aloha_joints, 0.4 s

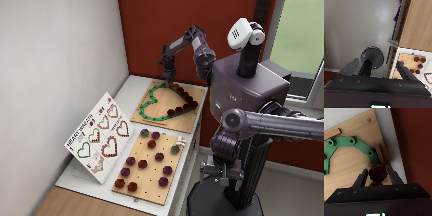R joints 80 118 -134 65 -42 24 -71, -14 -729 28, 0 0 -100, -89 -45 0, 60. L joints 165 49 -141 125 -78 42 -165, 371 254 385, 0 0 -100, 72 -70 0, 110. Torso joints 803. Base. Camera 768 614 1213, -34 -65 -67, -87 50 -4
[2.879, 0.864, -2.460, 2.185, -1.368, 0.727, -2.882, 1.00, 1.400, 2.055, -2.335, 1.130, -0.727, 0.419, -1.237, 0.54, 0.803, 0.000, 0.000, 0.000]

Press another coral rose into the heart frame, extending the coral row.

[2.882, 0.865, -2.461, 2.184, -1.370, 0.728, -2.885, 1.00, 1.307, 2.107, -2.195, 1.203, -0.787, 0.401, -1.251, 0.54, 0.802, 0.000, 0.000, 0.000]
